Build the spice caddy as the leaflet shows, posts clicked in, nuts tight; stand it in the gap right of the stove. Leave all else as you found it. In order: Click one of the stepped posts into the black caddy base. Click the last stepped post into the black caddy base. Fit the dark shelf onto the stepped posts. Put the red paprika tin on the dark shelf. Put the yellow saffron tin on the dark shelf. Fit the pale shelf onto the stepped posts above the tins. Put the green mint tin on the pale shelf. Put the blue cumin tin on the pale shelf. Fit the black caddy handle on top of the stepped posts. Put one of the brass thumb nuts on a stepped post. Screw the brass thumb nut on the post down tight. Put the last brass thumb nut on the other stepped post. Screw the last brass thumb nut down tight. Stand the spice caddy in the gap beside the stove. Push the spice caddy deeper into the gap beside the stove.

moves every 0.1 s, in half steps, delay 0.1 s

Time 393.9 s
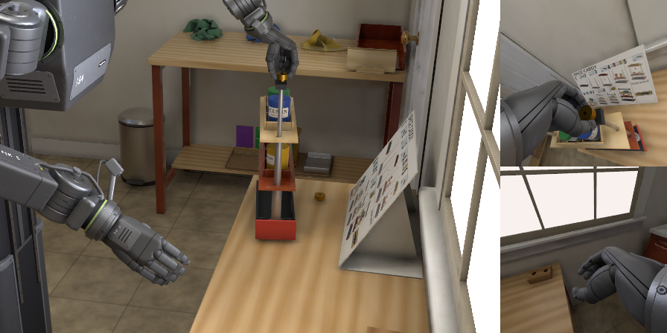C524 R477649491554571546565500424024t513521604i518558606m503558605r489558603l477560591e385576460 L524619646501600500409501459022t514478604i518442605m503444605r490447602l477446592e465553699

L499498503500500500500
Lt500487496i499507498m500503499
Lt500498500i499501500m500501500
Lt500501500i500499500m500499500r500499500l500499500
L498498501t500501500i500498500m500498500r500498500l500498500
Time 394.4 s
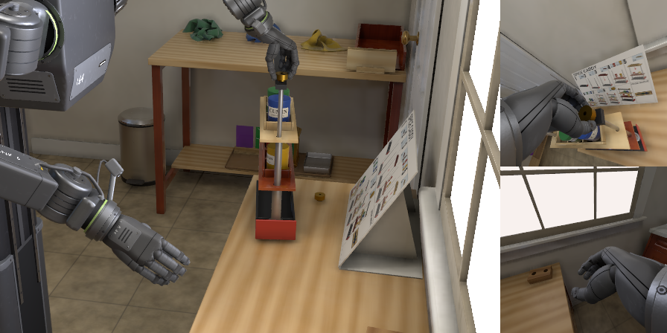C524 R477649491554571546565500424024t513521604i518558606m503558605r489558603l477560591e385576460 L524619646501600500409501459026t514481604i518441605m503443605r490446602l477445592e465553700

Lt500501500i500498500m500497500r500497500l500497500
Lt500501500i500497500m500497500r500497500l500497500
Lt500506500i500495500m500495500r500491500l500491500
Li500497500l500491500
Lt499503500m500497500r500494500
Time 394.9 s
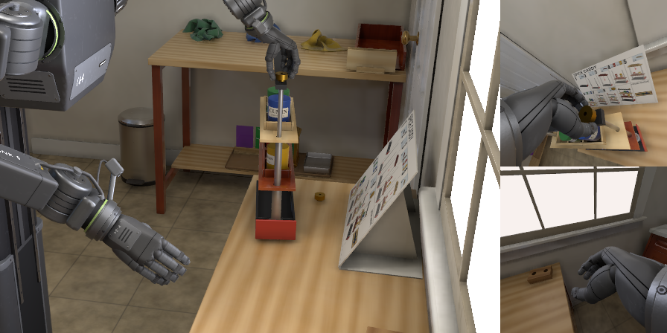C524 R477649492554571546565500424024t513521604i518558606m503558605r489558603l477560591e385576460 L524619646501600500409501459034t513484604i518437605m503438605r489440602l477438592e465553700

hold
L498500501500496500500r500499500
L498500501500486500500
L498498501500478500500
L498498501
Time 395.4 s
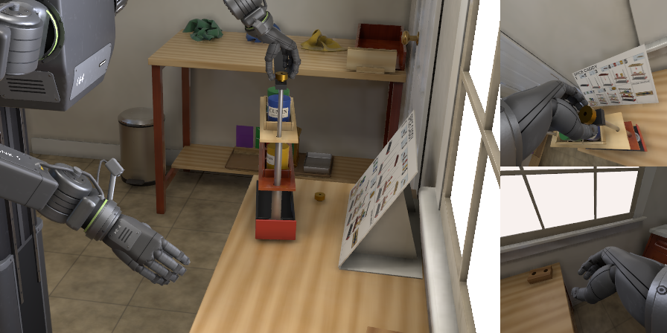C524 R477649492554571546565500424024t513521604i518558606m503558605r489558603l477560591e385576460 L524619646501600500410500457037t513486604i518436605m503436605r489436602l477434592e466553699

hold
hold
hold
hold
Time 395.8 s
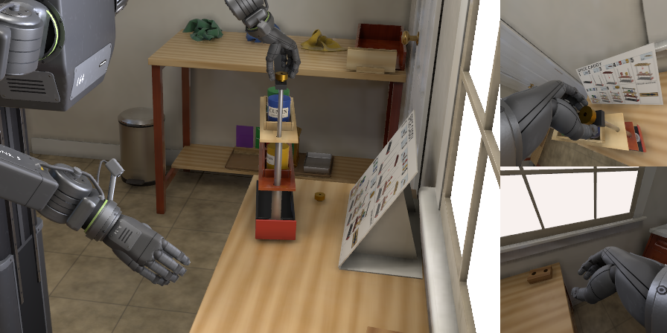C524 R477649491554571546565500424024t513521604i518558606m503558605r489558603l477560591e385576460 L524619646501600500413500450037t513486604i518436605m503436605r489436602l477434592e468552698

hold
Lt500495500i500504500m500504500r500505500l500504500
Li500505500l500505500
Lt500495500m500504500r500505500
Lt500496500i500505500m500504500r500505500l500505500
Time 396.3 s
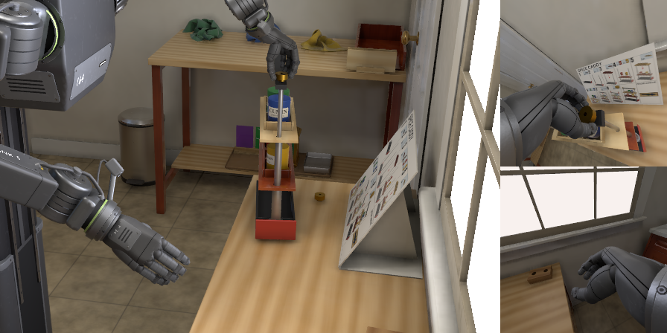C524 R477649491554571546565500424024t513521604i518558606m503558605r489558603l477560591e385576460 L524619646501600500413500450029t513482604i518440605m503440605r489440602l477438592e468552698

Lt500499500i499500500m500499500r500505500l500505500
Lt500492498i499504499m500501500
Lt501483495i499508498m500503499
Lt502477492i500512496m500505498
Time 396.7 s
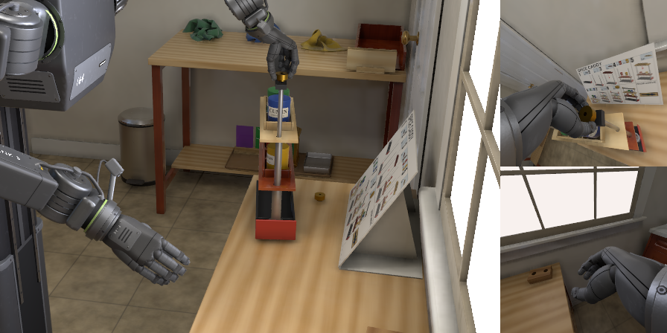C524 R477649491554571546565500424024t513521604i518558606m503558605r489558603l477560591e385576460 L524619646501600500413500450024t513479604i517442605m503442605r489445602l477443592e468552698

L497500502500504500500t502479493
L499500503500514500500t502478493i500514496m500505499r500502500l500502500
L499498503500520500500t502479493
L499498503500518500500
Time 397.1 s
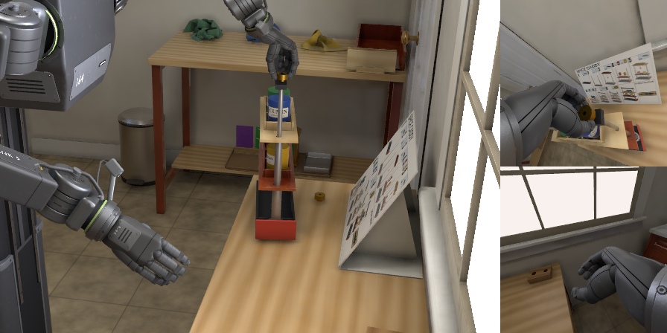C524 R477649491554571546565500424024t513521604i518558606m503558605r489558603l477560591e385576460 L524619646500600500411500454022t513478604i518442605m503443604r489446602l477444592e467553698

hold
hold
hold
hold
Lt501487496i499508498m500503499
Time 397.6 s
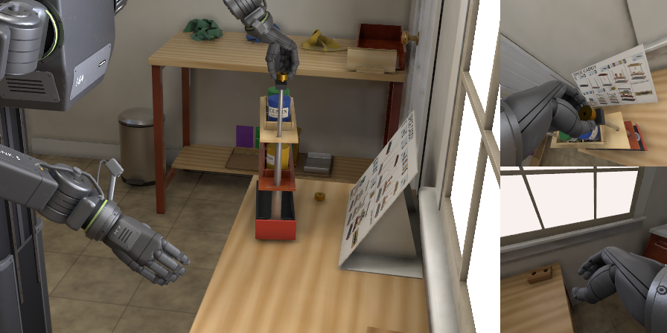C524 R477649491554571546565500424024t513521604i518558606m503558605r489558603l477560591e385576460 L524619646500600500409500460023t513479604i518442605m503444605r490447602l477445592e465554700

Lt500498500i500501500m500501500
Lt500501500i500499500m500499500r500499500l500499500
Lt500501500i500498500m500498500r500498500l500498500
Lt500501500i500498500m500497500r500497500l500497500
Lt500502500i500497500m500497500r500497500l500497500
Lt500506500i500495500m500495500r500491500l500491500
Lt500505500i500497500m500495500r500491500
Lt500503500i499498500
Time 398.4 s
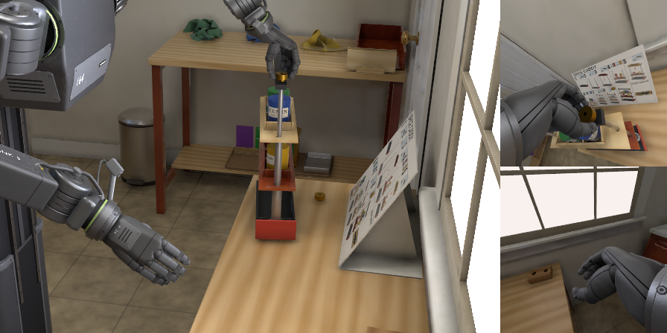C524 R477649492554571546565500424024t513521604i518558606m503558605r489558603l477560591e385576460 L524619646500600500409500460031t513483604i519438605m503440605r489442602l477440592e465554700

hold
L497500502500496500500
L497500502500484500500e511486488
L497500502500478500500
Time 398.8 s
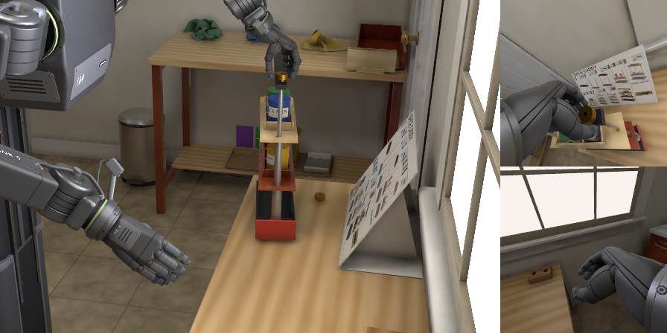C524 R477649492554571546565500424024t513521604i518558606m503558605r489558603l477560591e385576460 L524619646500600500409500459037t513486604i518436605m503436605r489436602l477434592e465554700

L498498501500482500500
hold
hold
Ll499499500
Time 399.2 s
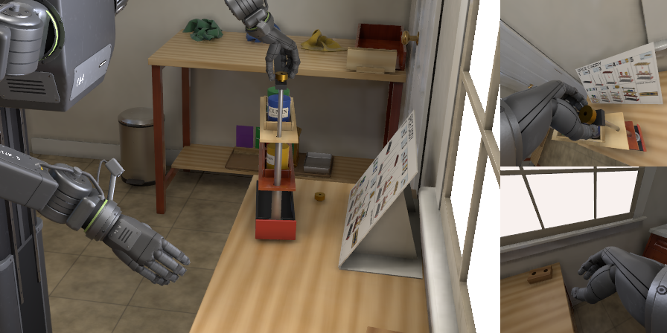C524 R477649491554571546565500424024t513521604i518558606m503558605r489558603l477560591e385576460 L524619646500600500413500450037t513486604i518436605m503436605r489435602l477434592e467552697

hold
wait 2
Lt500495500i500504500m500504500r500505500l500504500
Ll500505500
Lt500495500i500505500m500504500r500505500l500505500
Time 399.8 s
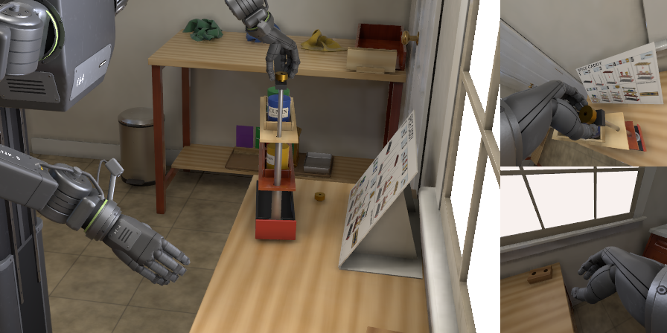C524 R477649491554571546565500424024t513521604i518558606m503558605r489558603l477560591e385576460 L524619646500600500413500450033t513484604i518438605m503438605r489438602l477436592e468552697

Lt500496500i500504500m500504500r500505500l500505500
Lt500496500i500504500m500504500l500504500
Lt500498500i500501500m500499500r500504500l500504500
Lt501490498i500505499m501500500
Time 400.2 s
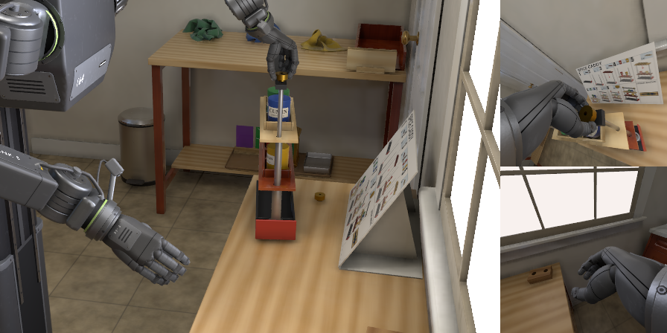C524 R477649491554571546565500424024t513521604i518558606m503558605r489558603l477560591e385576460 L524619646500600500413500450026t513481605i518441605m503442605r489445602l477443592e468552697

Lt501481494i500510497m501503499
L498500501499504498500t502477492i500512496m500505498
L498500501499514498500t502479493
L498498501500520500500t502478493i499515496m500505499r500502500l500503500
L498498501500518500500t502479493
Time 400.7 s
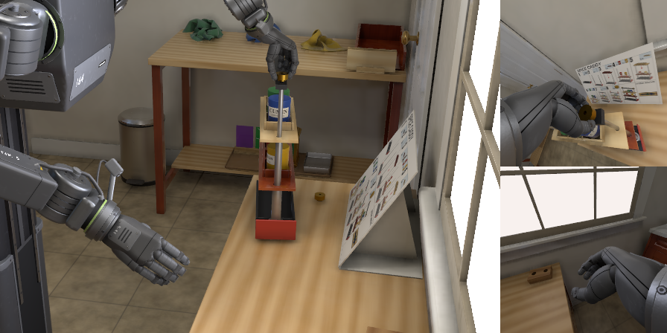C524 R477649491554571546565500424024t513521604i518558606m503558605r489558603l477560591e385576460 L524619646501600500412500452022t513477604i518441605m503443604r489446602l477443592e467552698

hold
hold
hold
hold
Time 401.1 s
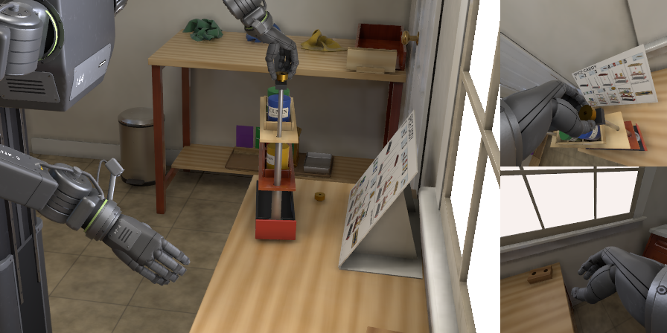C524 R477649492554571546565500424024t513521604i518558606m503558605r489558603l477560591e385576460 L524619646501600500409500459023t513479604i518442605m503444605r490447602l477446592e465554700

Lt501487496i500509498m500503499
Lt500498500i500501500m500501500
Lt500501500i500499500m500499500r500499500l500499500
Lt500501500i500498500m500498500r500498500l500498500
Lt500501500i500498500m500497500r500497500l500497500
Lt500502500i500497500m500497500r500497500l500497500
Lt500506500i500495500m500495500r500491500l500491500
Li500497500m500495500r500491500l500490500
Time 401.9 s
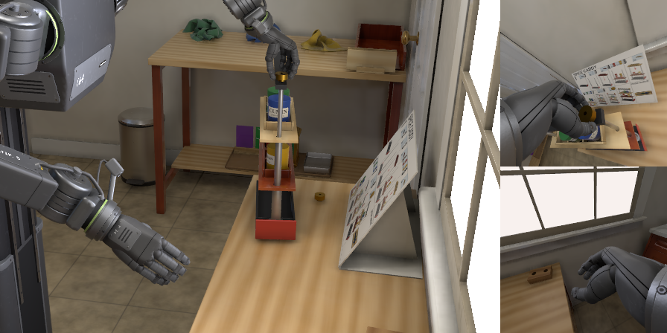C524 R477649491554571546565500424024t513521604i518558606m503558605r489558603l477560591e385576460 L524619646500600500409500459029t513481604i518438606m503440605r489444602l477443592e465554700

Lt500503500
hold
L498500501500496500500
L498500501500484500500
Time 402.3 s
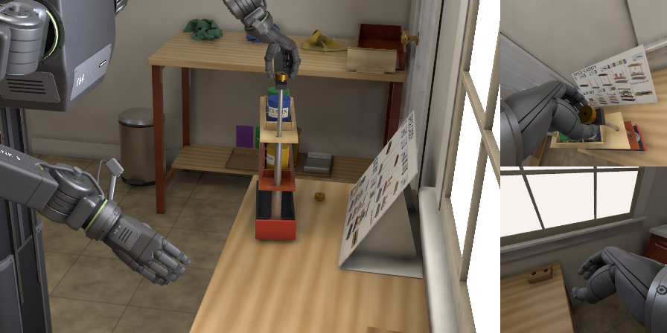C524 R477649492554571546565500424024t513521604i518558606m503558605r489558603l477560591e385576460 L524619646500600500409500459037t512486604i518436606m503436605r489436602l477434592e465554700

L498498501500478500500
hold
hold
hold
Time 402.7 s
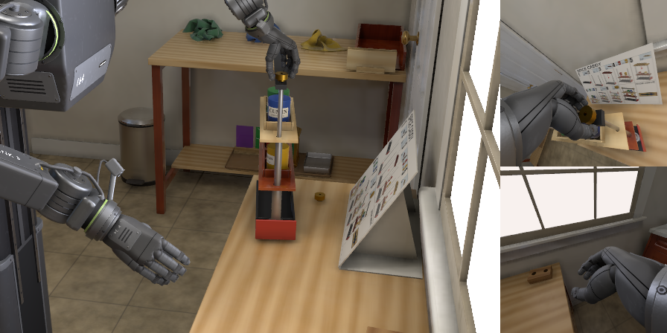C524 R477649491554571546565500424024t513521604i518558606m503558605r489558603l477560591e385576460 L524619646500600500413500451037t512485604i518436606m503436605r489436602l477434592e467552698

hold
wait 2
Lt500495500i500505500m500504500r500505500l500504500
Li500506500l500505500
Lt500495500i500506500m500504500r500505500
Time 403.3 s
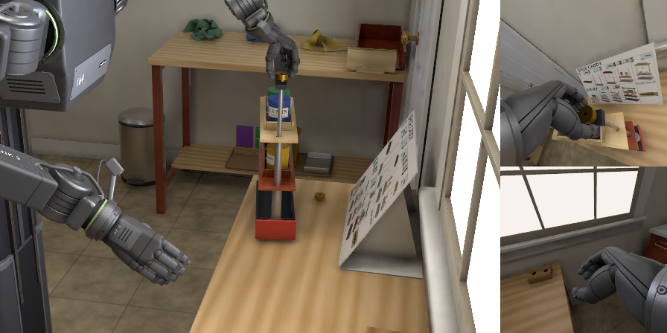C524 R477649492554571546565500424024t513521604i518558606m503558605r489558603l477560591e385576460 L524619646500600500413500450035t513485604i518437606m503437605r489437602l477434592e467552698

Lt500496500i500505500m500504500r500505500l500505500
Lt500499500m500504500l500505500
Lt500497499m500499500r500505500l500506500
Lt501488497i499507498m500501499
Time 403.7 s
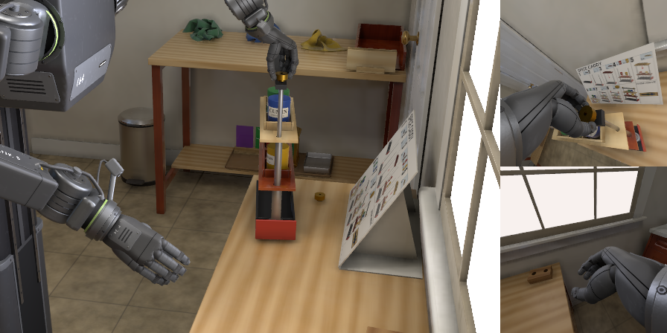C524 R477649492554571546565500424024t513521604i518558606m503558605r489558603l477560591e385576460 L524619646500600500413500450026t513481605i518442606m503442605r489443602l477441592e467552698

Lt502479494i499512497m500503499
L497500499500504500500t502477493i499514496m500505499
L498500501500514500500t502477492i500515495m500505499r500501500l500501500
L498500501500520500500i500517495m500505499r500502500l500503500
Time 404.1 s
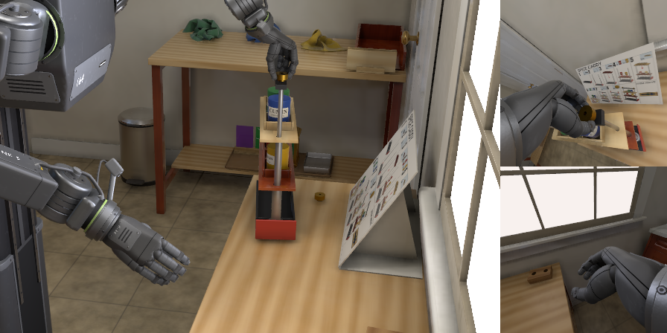C524 R477649491554571546565500424024t513521604i518558606m503558605r489558603l477560591e385576460 L524619646500600500413500451022t512478604i518442606m503443605r489447602l477445592e467553698

L499500503500518500500
Lt503478493e493500504
L498500501t503481494i498514496
Lt503483495i498512496m501503499
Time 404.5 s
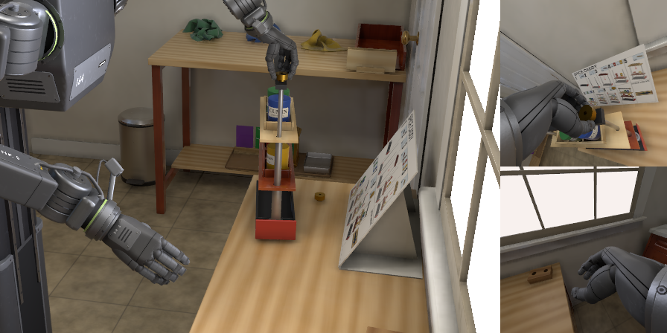C524 R477649492554571546565500424024t513521604i518558606m503558605r489558603l477560591e385576460 L524619646500600500409500459022t512478604i519443606m503444605r490448602l477448592e465554699

Lt502486496i498511497m501502499
Lt502489497i499509498
Lt501495499i500504499m500501500
Lt500499500i501500500m499500500
Lt500501500i500499500m499499500r500499500l500499500
Lt500501500i500498500m500498500r500497500l500497500
Lt500502500i500498500m500497500r500496500l500496500
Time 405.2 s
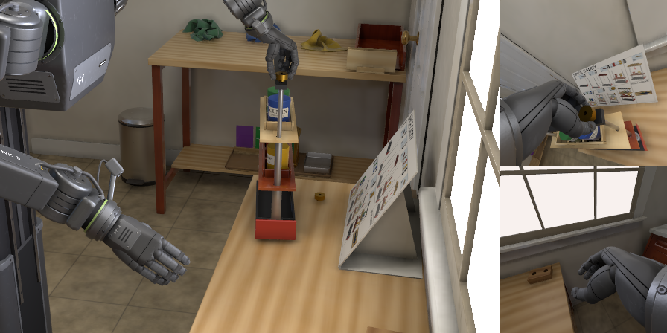C524 R477649492554571546565500424024t513521604i518558606m503558605r489558603l477560591e385576460 L524619646500600500408500460025t512480604i518441606m503443605r490448602l477448592e465553699

Lt500504500i500496500m500495500r500494500l500494500
Lt501506500i500495500m500495500r500489500l500489500
Lt501504500l500490500
Li500499499
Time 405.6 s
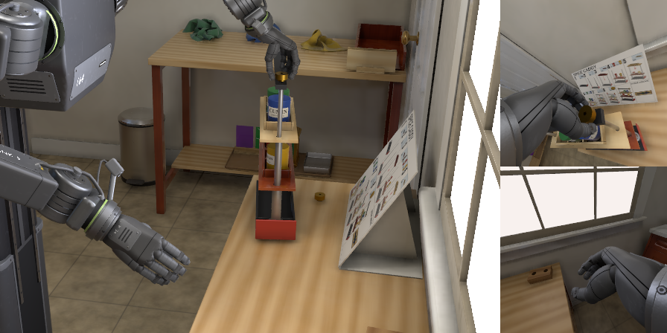C524 R477649492554571546565500424024t513521604i518558606m503558605r489558603l477560591e385576460 L524619646500600500409500460035t512485604i518436606m503437605r489439602l477438592e465553699

hold
L498498501500490500500
L498498501500480500500
L498500501499478498500
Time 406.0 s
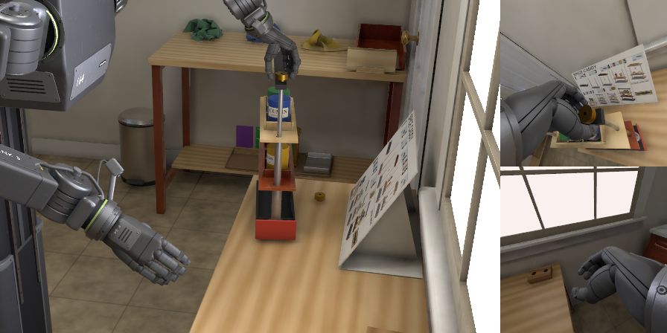C524 R477649492554571546565500424024t513521604i518558606m503558605r489558603l477560591e385576460 L524619646500600500409500459037t513486604i518436605m503436605r489435602l477434592e466553699

hold
hold
hold
hold
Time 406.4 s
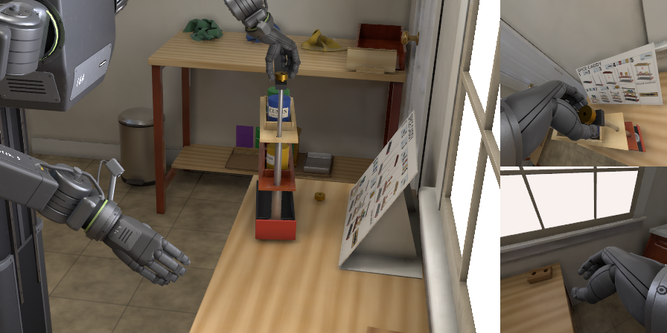C524 R477649491554571546565500424024t513521604i518558606m503558605r489558603l477560591e385576460 L524620646501600500413501450037t513486604i518436605m503436605r489435602l477434592e467552698

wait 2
Lt500495500i499504500m500504500r500505500l500504500
Lt500494500
Li500504500m500504500r500505500l500504500
Lt500496500i500504500m500504500r500505500l500504500
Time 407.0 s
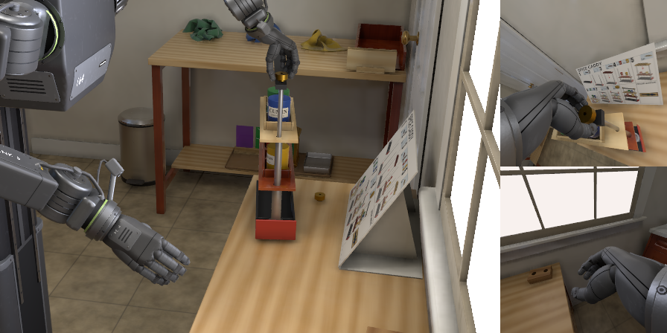C524 R477649491554571546565500424024t513521604i518558606m503558605r489558603l477560591e385576460 L524620646501600500413501450030t513482604i517439605m503439605r489439602l477437592e468552698

Lt500501500m500504500r500504500l500505500
L498498501i500504500
Lt500493499i500502500m501500500r500503500l500504500
Lt501483496i500506498m501502499
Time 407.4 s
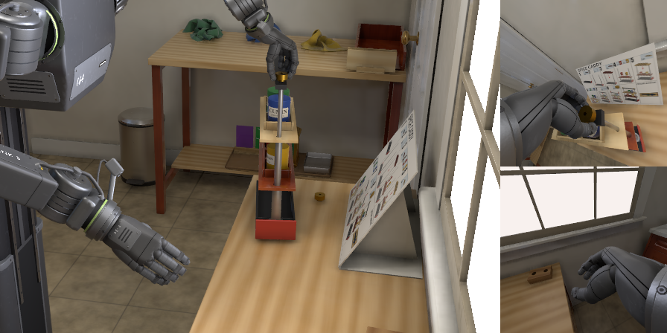C524 R477649492554571546565500424024t513521604i518558606m503558605r489558603l477560591e385576460 L524619646501600500413501450026t513482604i518442605m503443605r490444602l477442592e468552698

Lt502475492i500511497m500504498
Lt502477493m500505498
L498498501500504500500t503478493i499513496m500507498r500502500l500502500
L499498503500516500500i499514496
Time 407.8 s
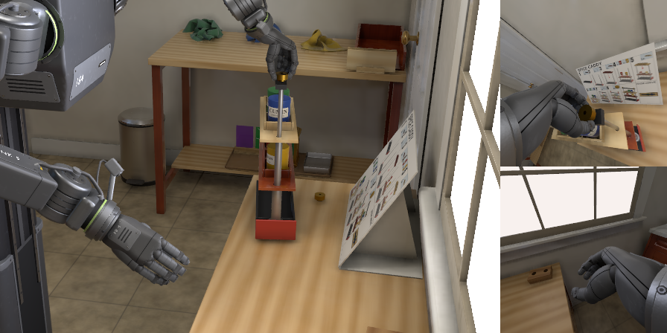C524 R477649491554571546565500424024t513521604i518558606m503558605r489558603l477560591e385576460 L524619646501600500413501450022t512478604i518442605m503443605r490446602l477444592e468552698

L499498503500522500500
L498498501t502483495i499511497m501504499
Lt502485496i499510498
Lt502483495i499511497
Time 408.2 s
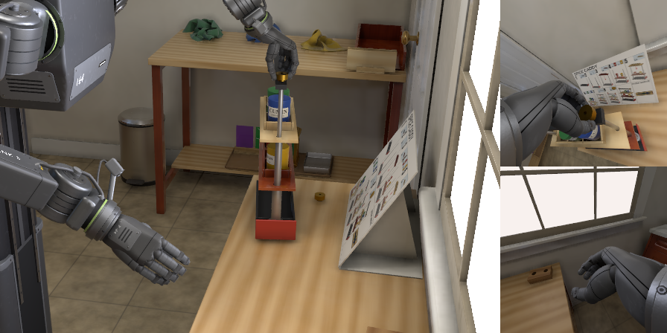C524 R477649492554571546565500424024t513521604i518558606m503558605r489558603l477560591e385576460 L524619646501600500409501459022t513478604i518442605m503444605r490448602l477446592e465554699

L500498500500502500500t501485496i499510498m500503499
hold
Lt501483495i500511497m500504499
Lt501485496i500509498m500503499
Lt500494498i500504499m500501499
Lt500501500i499500500m500499500
Lt500501500i500499500r500499500l500499500
Lt500501500i500498500m500498500r500497500l500497500
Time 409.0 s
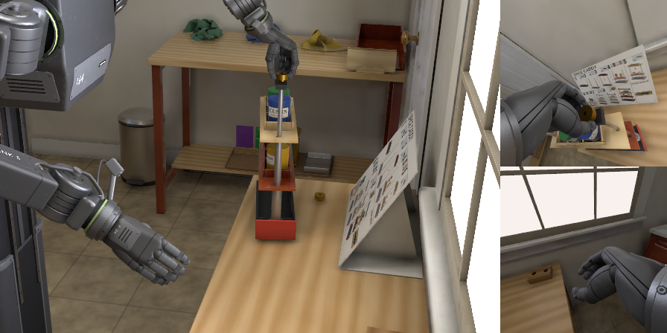C524 R477649492554571546565500424024t513521604i518558606m503558605r489558603l477560591e385576460 L524619646501600500409501460025t513481605i517442605m503443605r490448602l477446592e465554700

Lt500501500i500497500m500497500r500496500l500496500
Lt500504500i500495500m500495500r500494500l500494500
Lt500506500m500494500r500490500l500490500
Lt500504500
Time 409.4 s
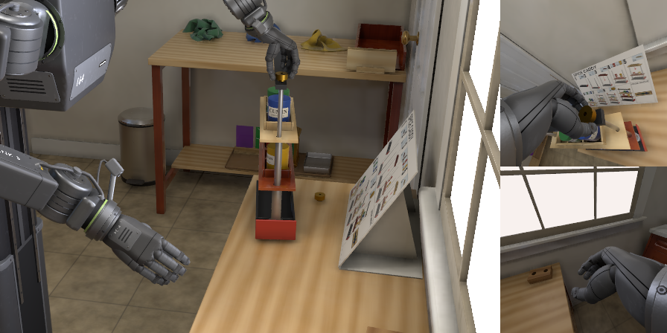C524 R477649492554571546565500424024t513521604i518558606m503558605r489558603l477560591e385576460 L524619646501600500409501460032t513483605i517437605m503439605r489442602l477440592e465554700

Lt500501500
hold
L496498501500490500500
L497498499500480500500
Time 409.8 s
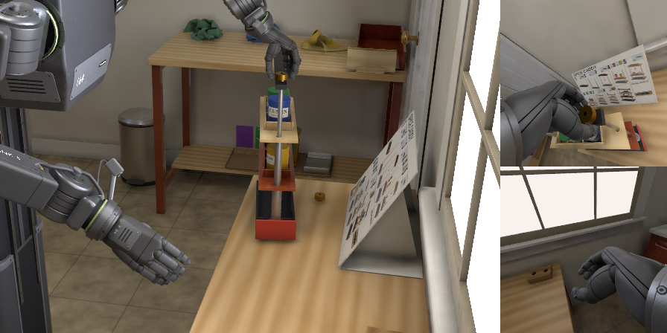C524 R477649492554571546565500424024t513521604i518558606m503558605r489558603l477560591e385576460 L524619646501600500409500459037t513486605i517436605m503436605r489435602l477434592e465554700

L497498499500478500500e518482481
L498500501
hold
hold
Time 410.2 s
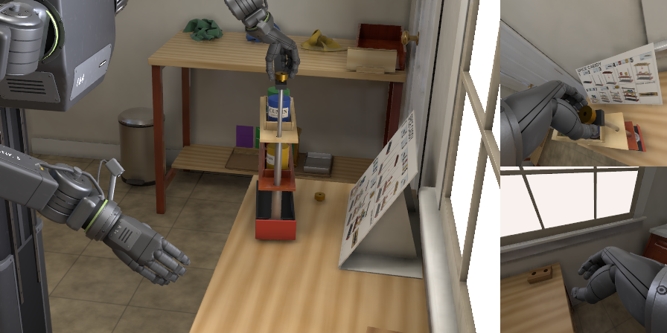C524 R477649491554571546565500424024t513521604i518558606m503558605r489558603l477560591e385576460 L524619646500600500413500450037t513486605i517436605m503436605r489435602l477433592e467552697

hold
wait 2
Lt500494500i500505500m500504500r500505500l500504500
hold
Lt500494500i500506500m500504500r500505500l500504500
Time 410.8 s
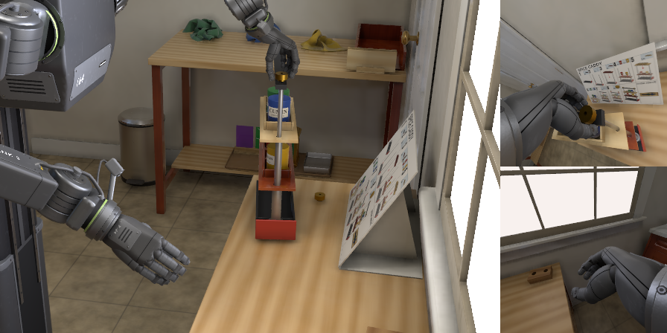C524 R477649492554571546565500424024t513521604i518558606m503558605r489558603l477560591e385576460 L524619646500600500413500450035t513485605i517437605m503437605r489436602l477434592e468552697

Lt500495500i500505500m500504500r500505500l500504500
Lt500501500i500502500m500504501l500504500
Lt500497499i500503499m501500500r500505500l500506500
Lt501487497i500507498m501501499l500505500
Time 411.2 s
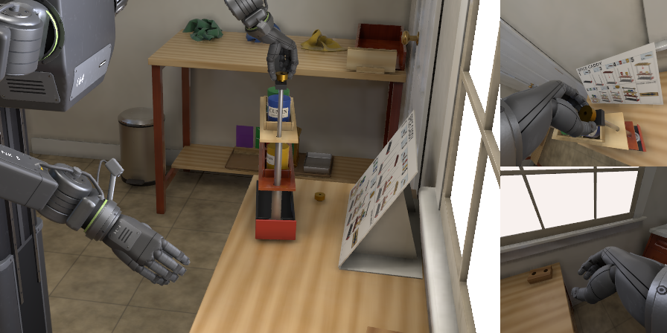C524 R477649491554571546565500424024t513521604i518558606m503558605r489558603l477560591e385576460 L524619646500600500413500450026t513481605i518441606m503442605r489443602l477440592e468552697

Lt502478493i500511497m500503498
L498498501500504500500t502475491i500513496m500504498
L498498501500516500500t502477492
L499498503500522500500i499515496m500505499r500501500l500501500
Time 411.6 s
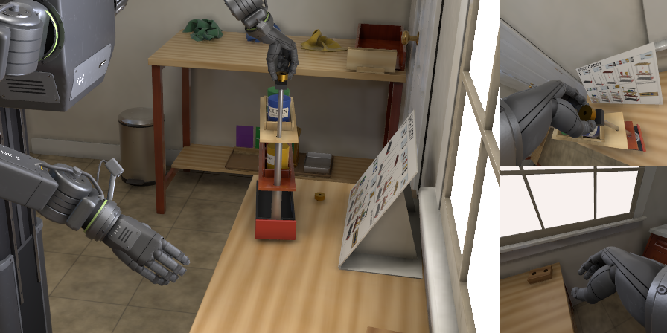C524 R477649491554571546565500424024t513521604i518558606m503558605r489558603l477560591e385576460 L524619646500600500413500450023t513478604i518442605m503443604r490446602l477445592e468552697

hold
hold
hold
Lt501479493i499514496m501503499
